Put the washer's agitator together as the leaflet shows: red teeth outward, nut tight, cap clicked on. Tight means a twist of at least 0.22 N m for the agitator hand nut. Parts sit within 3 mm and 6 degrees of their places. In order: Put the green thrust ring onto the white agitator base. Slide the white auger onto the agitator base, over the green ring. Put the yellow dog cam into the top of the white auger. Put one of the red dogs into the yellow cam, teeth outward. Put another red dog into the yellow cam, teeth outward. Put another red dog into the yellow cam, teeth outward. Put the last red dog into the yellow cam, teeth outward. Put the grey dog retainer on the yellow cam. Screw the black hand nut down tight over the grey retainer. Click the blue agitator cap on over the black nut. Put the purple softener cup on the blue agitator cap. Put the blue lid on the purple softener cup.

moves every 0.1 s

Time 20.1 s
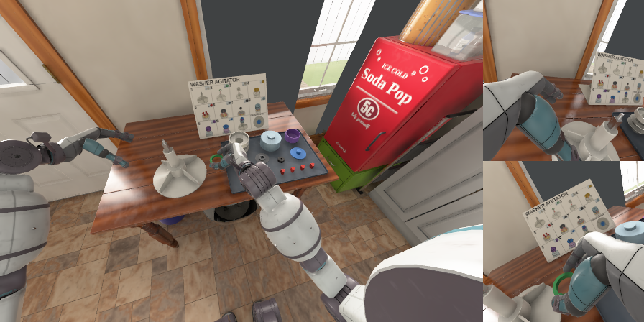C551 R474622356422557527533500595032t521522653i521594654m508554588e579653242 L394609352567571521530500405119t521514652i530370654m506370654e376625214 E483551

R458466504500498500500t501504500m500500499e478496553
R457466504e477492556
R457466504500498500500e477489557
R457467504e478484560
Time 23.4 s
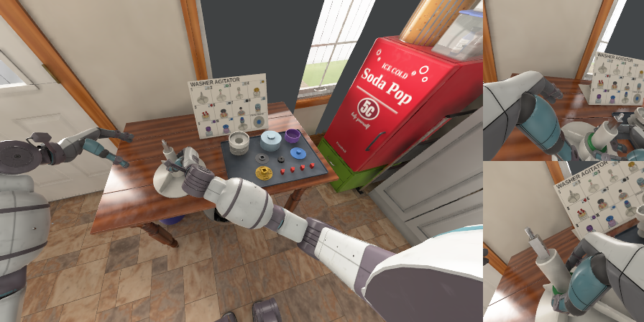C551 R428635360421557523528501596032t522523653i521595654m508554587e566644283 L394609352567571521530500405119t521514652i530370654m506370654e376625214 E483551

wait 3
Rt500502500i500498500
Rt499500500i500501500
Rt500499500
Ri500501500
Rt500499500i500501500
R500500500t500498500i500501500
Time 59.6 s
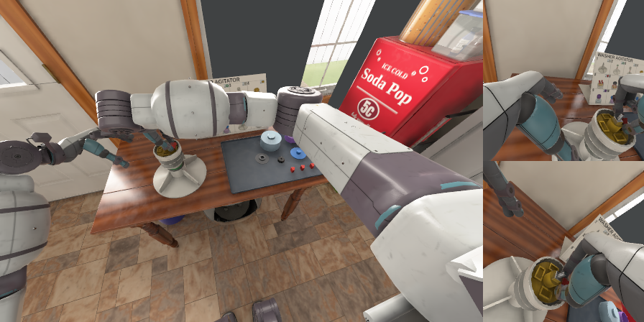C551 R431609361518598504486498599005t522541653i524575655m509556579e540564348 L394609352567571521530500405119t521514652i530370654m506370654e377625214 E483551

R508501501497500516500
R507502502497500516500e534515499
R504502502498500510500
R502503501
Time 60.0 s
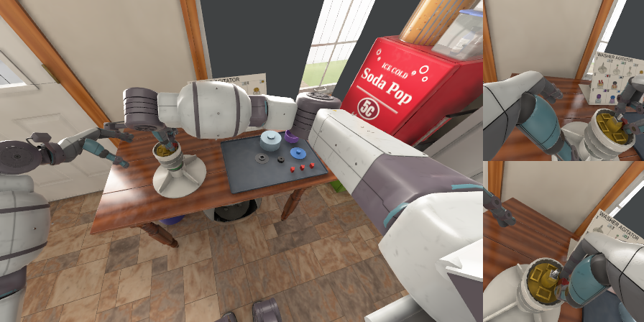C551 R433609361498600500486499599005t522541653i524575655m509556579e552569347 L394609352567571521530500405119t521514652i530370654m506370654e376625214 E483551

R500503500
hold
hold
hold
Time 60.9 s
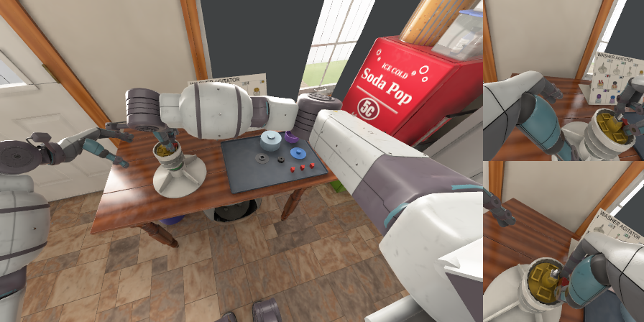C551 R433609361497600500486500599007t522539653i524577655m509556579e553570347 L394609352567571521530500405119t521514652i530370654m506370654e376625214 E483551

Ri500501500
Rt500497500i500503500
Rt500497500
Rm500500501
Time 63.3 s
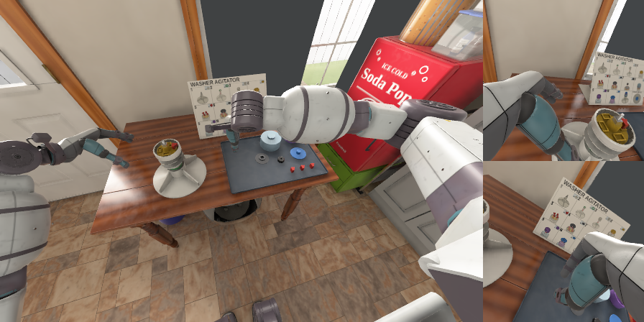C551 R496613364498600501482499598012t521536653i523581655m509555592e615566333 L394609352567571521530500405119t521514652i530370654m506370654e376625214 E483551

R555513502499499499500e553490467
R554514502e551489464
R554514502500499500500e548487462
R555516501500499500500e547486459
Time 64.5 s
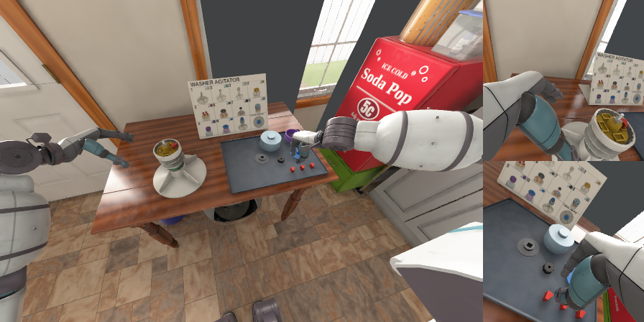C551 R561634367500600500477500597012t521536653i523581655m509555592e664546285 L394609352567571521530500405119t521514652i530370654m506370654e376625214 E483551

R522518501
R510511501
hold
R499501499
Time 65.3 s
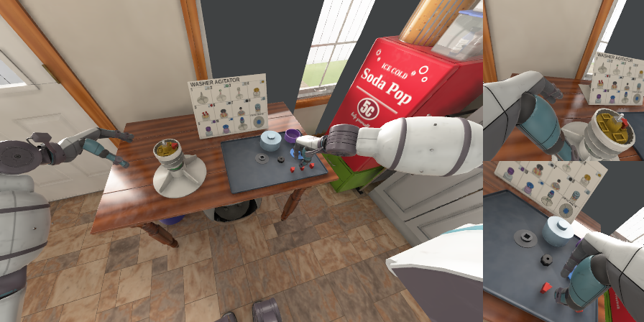C551 R565641367500600500477500597012t521536653i523581655m509555592e665546283 L394609352567571521530500405119t521514652i530370654m506370654e376625214 E483551

R488521495
R489521496
R493519497
R497516498501500500500
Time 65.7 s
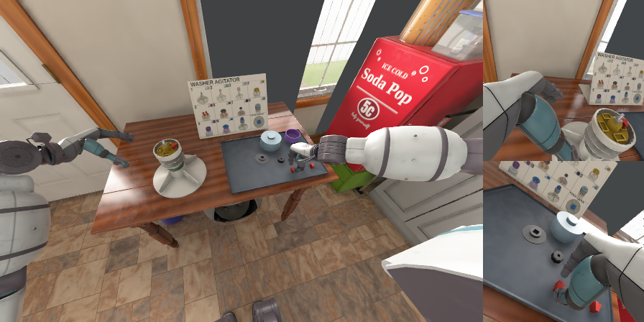C551 R562649365500600500477500597012t521536653i523581655m509555592e663551287 L394609352567571521530500405119t521514652i530370654m506370654e376625214 E483551

R499513499
R500511500
R500506500
R500502500
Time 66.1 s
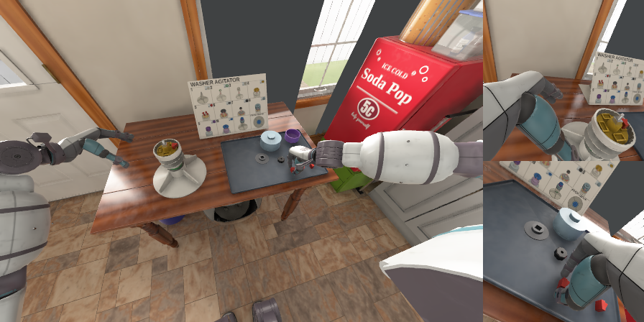C551 R562653365500600500477500597012t521536653i523581655m509555592e662553288 L394609352567571521530500405119t521514652i530370654m506370654e376625214 E483551

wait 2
Rt500503500i500496500
Rt500504500i501494500
Rt500504500i501494500
Rt500504500i501494500
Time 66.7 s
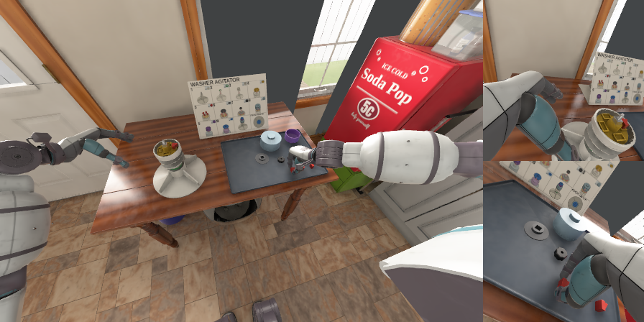C551 R562653365500600500477500597007t521538653i524577655m509555592e662553288 L394609352567571521530500405119t521514652i530370654m506370654e376625214 E483551

Rt500502500i500497499
Rt501507498i501492497m500499498
Rt502512496i502488495m500499496
Rt501513496i502487496
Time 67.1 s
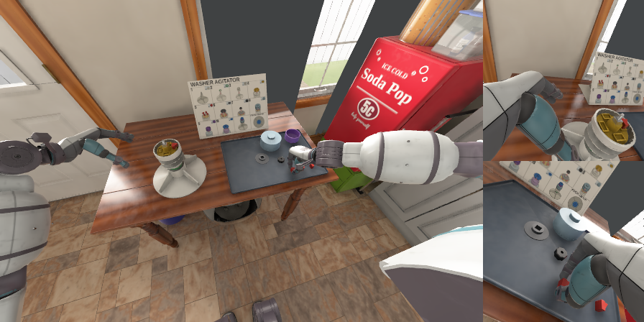C551 R562653365500600500477500597005t521539653i524575654m509554591e662553288 L394609352567571521530500405119t521514652i530370654m506370654e376625214 E483551

Rt501514496i502487496m500500496
Rm500500496
Rm500500496
Rt502513496m500500496
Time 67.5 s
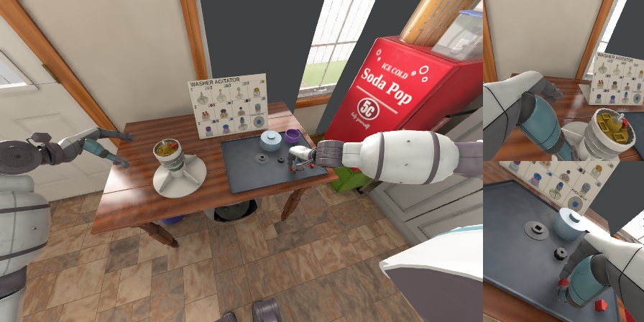C551 R562653365500600500477500597004t521540653i524575654m509554585e662553288 L394609352567571521530500405119t521514652i530370654m506370654e376625214 E483551

hold
R498496501500499500500m500500496
R495487502500498500500e499494503
R485480506500494500500
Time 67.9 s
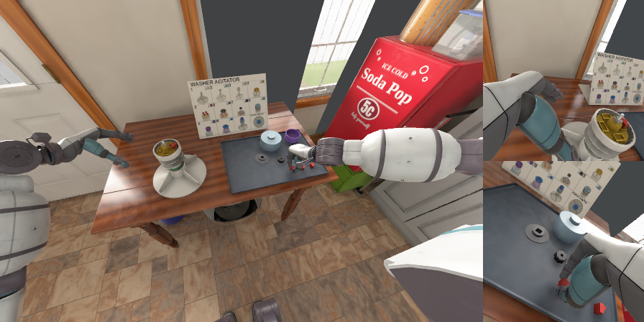C551 R560650365500600501474499597004t521540652i524575654m509554581e662551288 L394609352567571521530500405119t521514652i530370654m506370654e376625214 E483551

R470475510500490499500m500501498
R458475511500486499500
R451476510501484500500
R449478508501483500500
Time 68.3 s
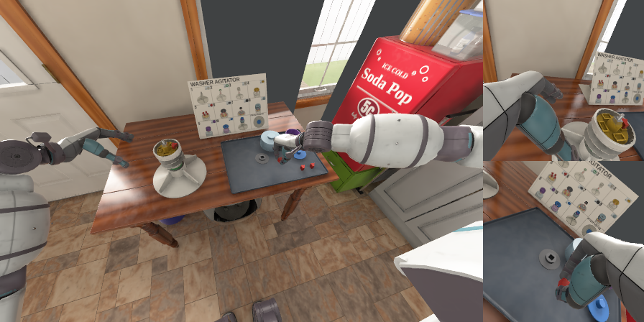C551 R542639369501600502455499589005t521540652i524575654m509555579e656554296 L394609352567571521530500405119t521514652i530370654m506370654e376625214 E483551

R449478505501484500500
R448478504501484500500e475506531
R448479503501483500500e473504532
R447479503501483500500e471504532
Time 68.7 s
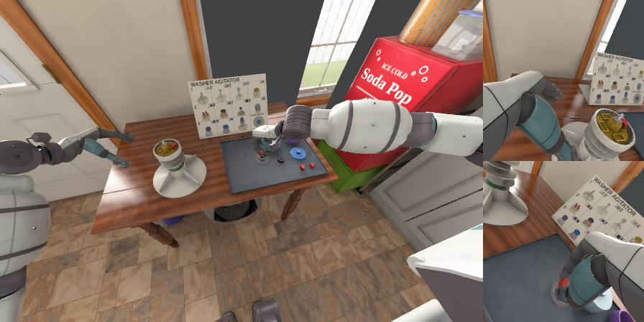C551 R519630371502600503434498575005t521540652i524575654m509555579e646557310 L394609352567571521530500405119t521514652i530370654m506370654e376625214 E483551

R447481503500484500500e469505532
R447480503501484501500e467503531
R448481502501484500500e465502531
R448481501501484500500e463500530
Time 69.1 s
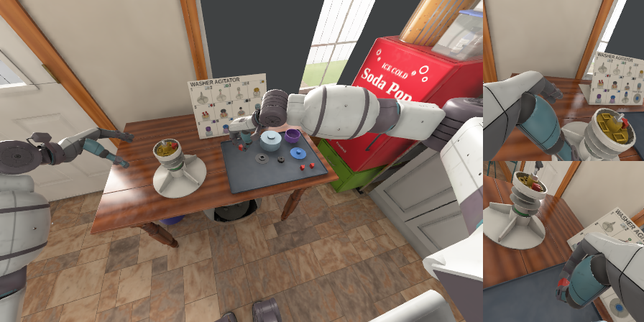C551 R497621372501600505418498557005t521540652i524575654m509555579e631559323 L394609352567571521530500405119t521514652i530370654m506370654e376625214 E483551

R447481501501484501500e461499529
R446482500501484501500t503513496m500501499e460498528
R447483500501483501500e457498526
R447482500501483501500e456497524
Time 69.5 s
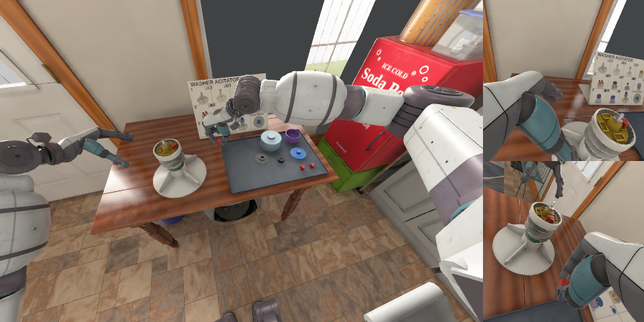C551 R473614372499600506406497535005t522540652i524575654m509556578e613558336 L394609352567571521530500405119t521514652i530370654m506370654e376625214 E483551

R447483499501484501500e454496523
R447484498501484501500e452497521
R446484498501484501500e451496519
R446484498501484501500
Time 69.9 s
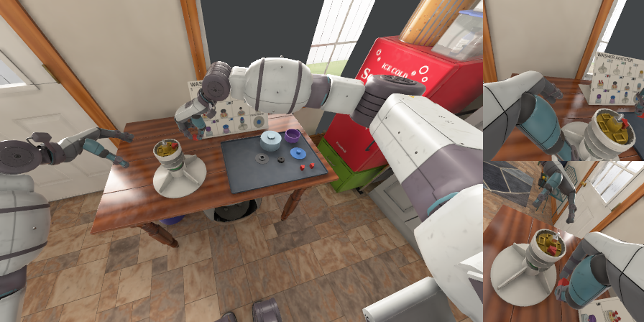C551 R453607371497600507401496514005t522540652i524575654m509556578e593556345 L394609352567571521530500405119t521514652i530370654m506370654e376625214 E483551

R447486496501484501500
R448488494501484501500
R450493490501484501500e450500508
R460501489501487501500e460502505
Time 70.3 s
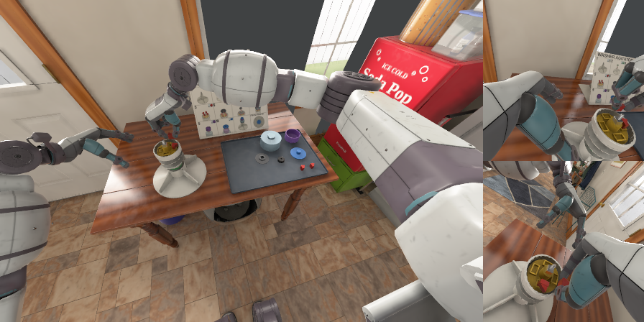C551 R431603368495600507401496490005t522540652i524575654m509556578e570556350 L394609352567571521530500405119t521514652i530370654m506370654e376625214 E483551

R476508491500492501500e476506501
R490512495500496501500
hold
hold
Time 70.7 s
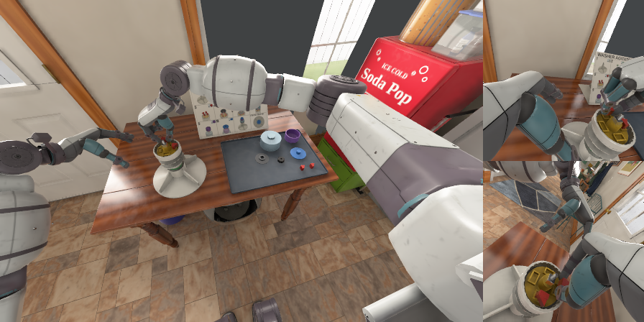C551 R424606366494600507402495482005t522540652i524575654m509556578e563559350 L394609352567571521530500405119t521514652i530370654m506370654e376625214 E483551

hold
hold
R503501498504501504500
R506501497509502508500
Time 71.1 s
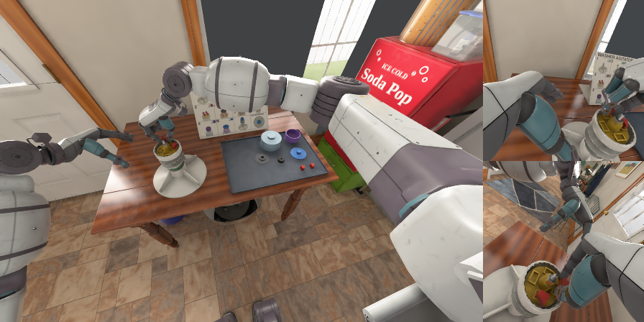C551 R425606365490599511402492483005t522540652i524575654m509556578e566559350 L394610352567571521530500405119t521514652i530370654m506370654e377625214 E483551

R507502496511502510500
R505503496510501510500
R502505497506501506500
R500505499
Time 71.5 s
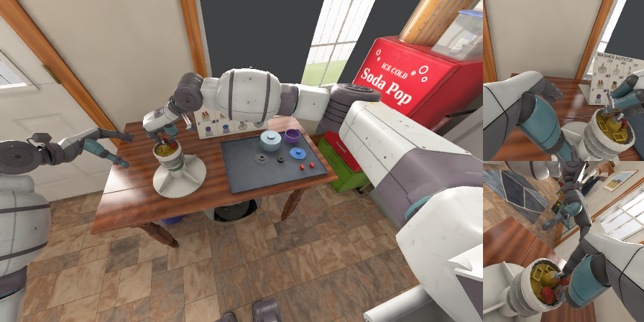C551 R425607365480595523403483483005t522540652i524575654m509556578e574563348 L394609352567571521530500405119t521514652i530370654m506370654e376625214 E483551

R500504501
R502502501
R503500500500500499500
R502500500501499497500
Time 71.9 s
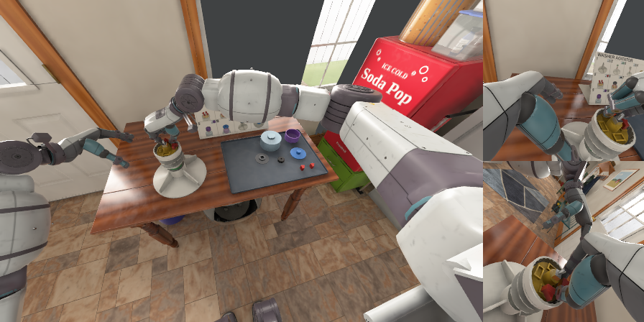C551 R426608365481595523403484483005t522540652i524575655m509556578e575563348 L394609352567571521530500405119t521514652i530370654m506370654e376625214 E483551

R498501499502499492500
R496501499502500488500e478481507
R497500498500500490500
R499500498497500495500
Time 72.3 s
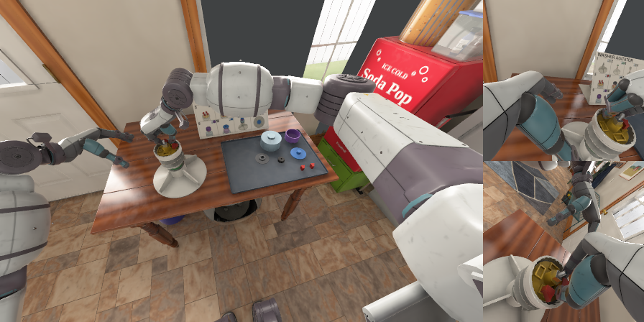C551 R426608364493597524402497482005t522540652i524575655m509556578e569558350 L394610352567571521530500405119t521514652i530370654m506370654e377625214 E483551

R500500501491500497500
R499499505486501497500
R498500507484500497500
R498501506485500497500
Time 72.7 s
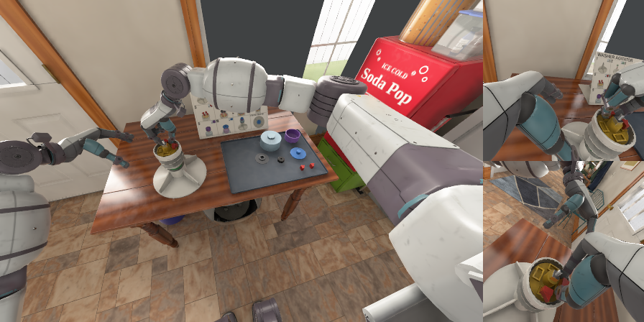C551 R425609365497600505401498483005t522540652i524575655m509556578e564559350 L394609352567571521530500405119t521514652i530370654m506370654e376625214 E483551

R498502504490500498500
R499503502
R500502500
hold
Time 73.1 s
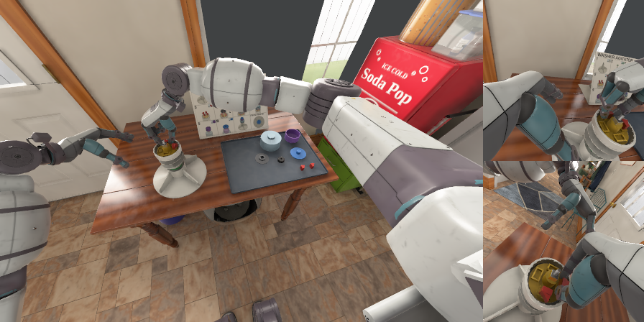C551 R425609366499600499401498483005t522540652i524575655m509556578e561561350 L394609352567571521530500405119t521514652i530370654m506370654e376625214 E483551

hold
hold
Rt501506498i501493498
Rt500501500i500499500
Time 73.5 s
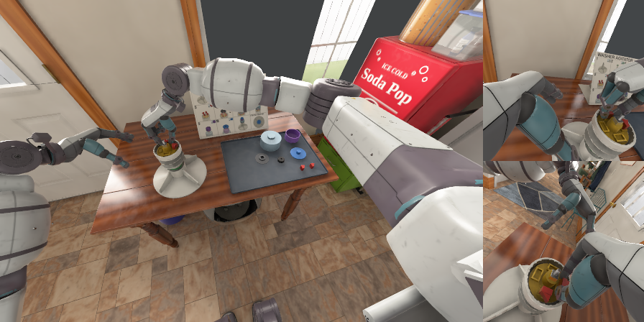C551 R425609366499600499401498483006t522539652i524575655m509556578e561561350 L394609352567571521530500405119t521514652i530370654m506370654e376625214 E483551

Rt500499500i500501500
Ri500501500
Ri500501500
Rt501499500i500501500
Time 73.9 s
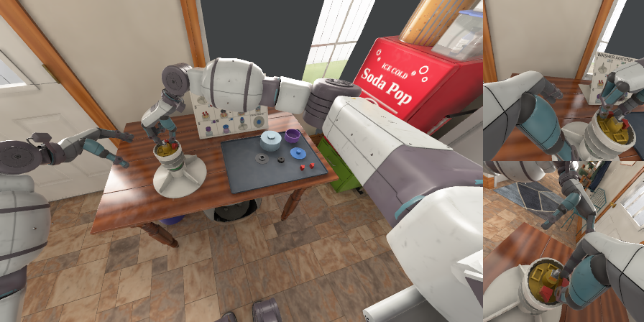C551 R425609366499600499401498483008t521538652i524577655m509556578e561561350 L394609352567571521530500405119t521514652i530370654m506370654e376625214 E483551

Rt501498500i500502500
Rt500498500
Ri500502500m500500502
Rm500499507
Ri500502500
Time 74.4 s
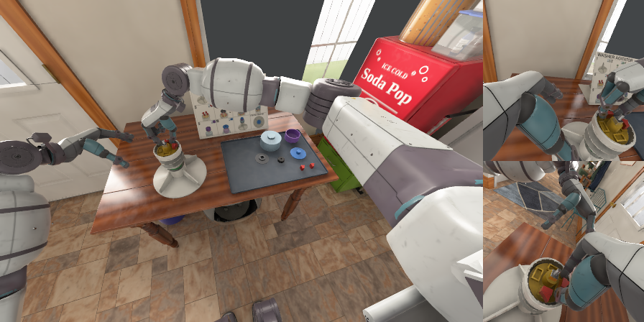C551 R425609366499600499401498483011t522536653i524579655m509556579e561561350 L394609352567571521530500405119t521514652i530370654m506370654e376625214 E483551

Rt500499501m500498509
Ri499501500m500499506
Rm500500506
hold
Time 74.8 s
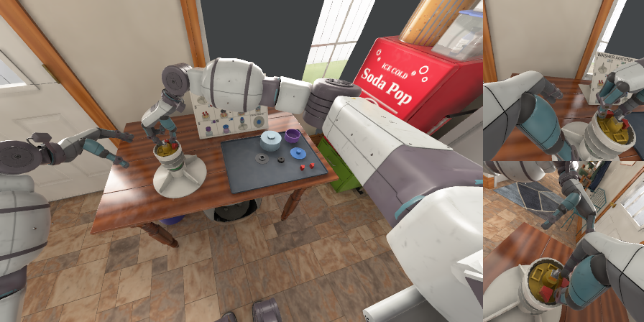C551 R425609366499600499401498483012t522535653i523581655m509554590e561561350 L394609352567571521530500405119t521514652i530370654m506370654e376625214 E483551

R502494501500499500500m500500503
R506484504500498500500e504489502
R518481508500494500500e511488502
R536488511500488500500
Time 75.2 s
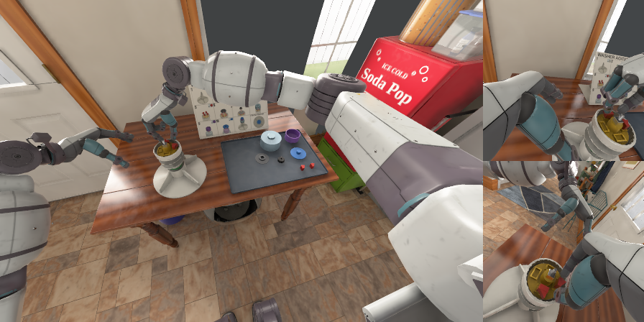C551 R427605367499600499402498481012t522535653i523581655m509554593e564557350 L394609352567571521530500405119t521514652i530370654m506370654e376625214 E483551

R550497512500483500500
R555504510500482500500
R556507507499483499500e533505494
R556510503499483499500e533503493
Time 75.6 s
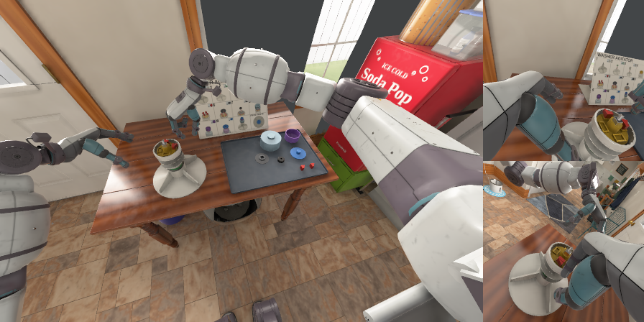C551 R451605372499600500410499456012t522535653i523581655m509554593e577560348 L394609352567571521530500405119t521514652i530370654m506370654e376625214 E483551

R555509502499482499500e531503492
R555511502499482499500e529504492
R556512502499482499500e528504491
R556512501500483499500e528503490
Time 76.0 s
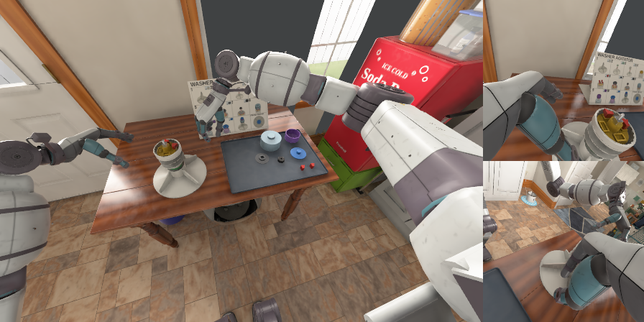C551 R474609373499600499425499434012t522535653i523581655m509554593e591562344 L394609352567571521530500405119t521514652i530370654m506370654e376625214 E483551

R555511501500483499500e527501490
R555514500499482499500e526501490
R555513500499482499500e525501490
R555513500500483499500e525500489
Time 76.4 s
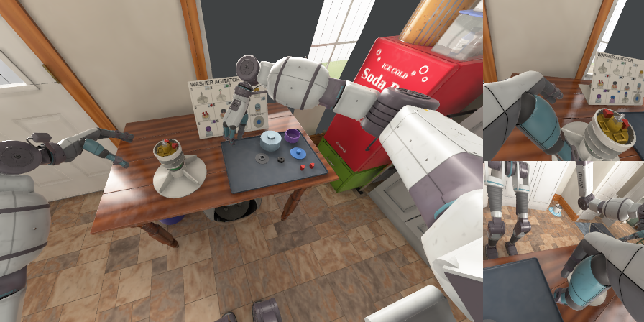C551 R495614373499600500442499419012t522535653i523581655m509554593e603562340 L394609352567571521530500405119t521514652i530370654m506370654e376625214 E483551

R555514499500483499500e524499489
R555514498500482499500e524498488
R555515497499482498500e522499488
R555515497499483498500e522499487
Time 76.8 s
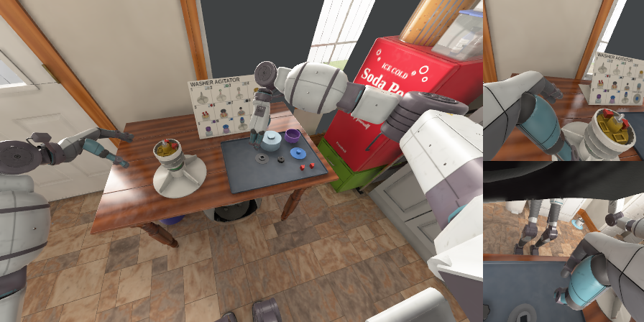C551 R518619373499600500464500407012t522535653i523581655m509554593e614562334 L394609352567571521530500405119t521514652i530370654m506370654e376625214 E483551

R555516497500483499500e524498486
R555516496500482499500e523498486
R554517495500482499500e523498485
R553517495500483499500e523497484
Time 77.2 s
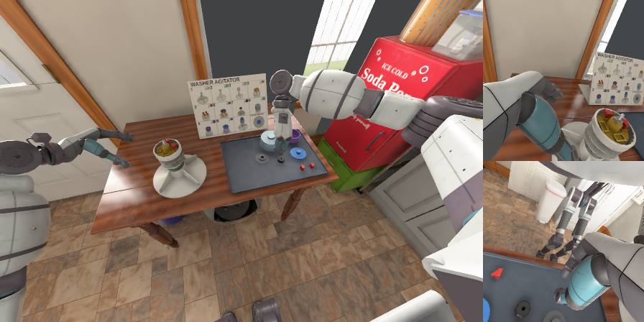C551 R544627371499600500492500400012t522535653i523581655m509554593e625561327 L394609352567571521530500405119t521514652i530370654m506370654e376625214 E483551

R552519493500483499500e523497483
R550520491500483499500
R542521490500485499500
R529519490500489499500
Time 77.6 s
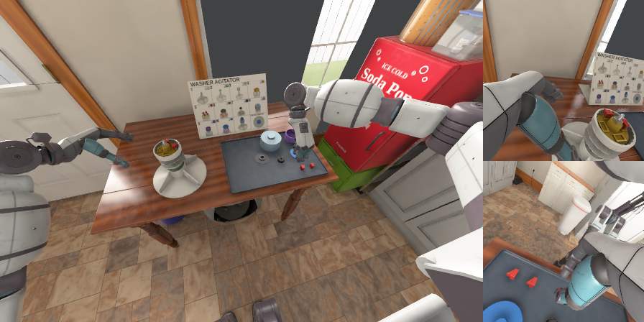C551 R563634369499600500513500401012t522535653i523581655m509554593e635560320 L394609352567571521530500405119t521514652i530370654m506370654e376625214 E483551

R515513493500494499500
R506506497
hold
hold
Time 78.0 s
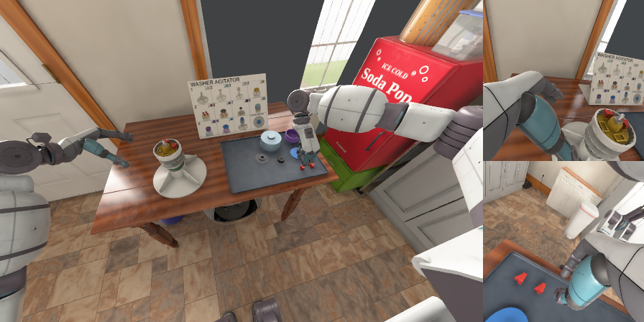C551 R569638366500600500521500402012t522535653i523581655m509554593e637561318 L394609352567571521530500405119t521514652i530370654m506370654e376625214 E483551

hold
R505508502
R511517504500499500500
R514522505
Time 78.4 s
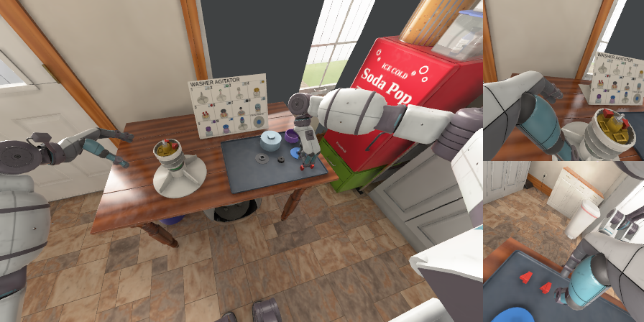C551 R572643368500600500522500402012t522535653i523581655m509554593e637562318 L394609352567571521530500405119t521514652i530370654m506370654e376625214 E483551

R513522505
R508520503
R503516501e498502501
R501512500
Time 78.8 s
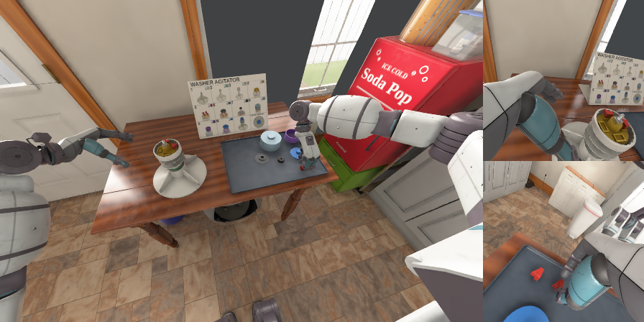C551 R575651369500600500522500402012t522535653i523581655m509554593e636564318 L394609352567571521530500405119t521514652i530370654m506370654e376625214 E483551

R500510500
R500507500
hold
hold
hold
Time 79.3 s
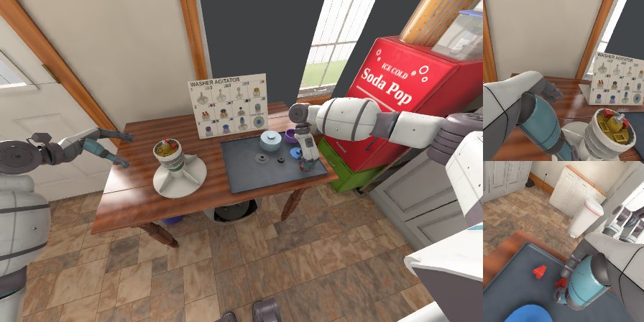C551 R575653369500600500522500402012t522535653i523581655m509554593e635565318 L394609352567571521530500405119t521514652i530370654m506370654e376625214 E483551

Rt500504500i501496500
Rt500506500i501495500
Ri501494500
Rt499505500i500495500
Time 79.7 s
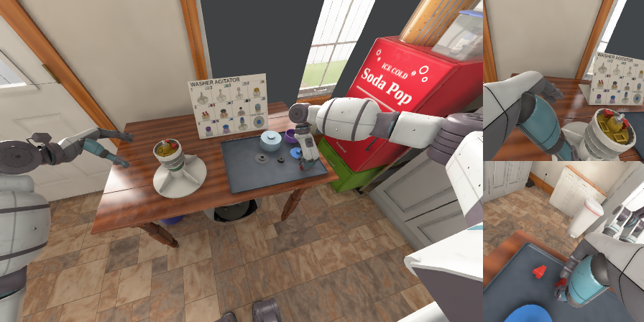C551 R575653369500600500522500402006t522539654i524577655m509554593e635565318 L394609352567571521530500405119t521514652i530370654m506370654e376625214 E483551

Rt500503499i500496499
Rt501509497i501492497m500500497
Rt502514495i502487495m500499496
Ri502487496
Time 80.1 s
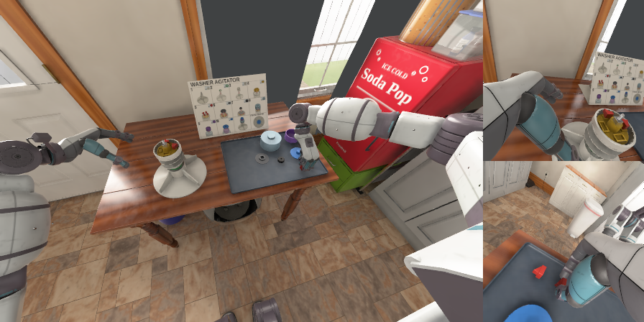C551 R575653369500600500522500402004t521541653i524576655m509554590e635565318 L394609352567571521530500405119t521514652i530370654m506370654e376625214 E483551

Rt501514496i502486496m500500496
Rm500500496
Rm500500496
Rm500500496
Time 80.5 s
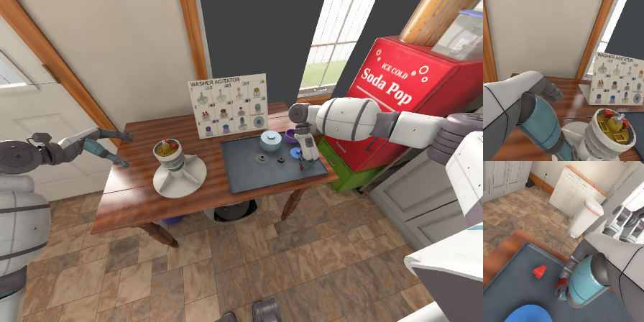C551 R575653369500600500522500402003t521541653i524576655m509554586e635565318 L394609352567571521530500405119t521514652i530370654m506370654e376625214 E483551

hold
R498495500t502514496m500500496
R495487500500502500500
R485479499501506499500m500501497
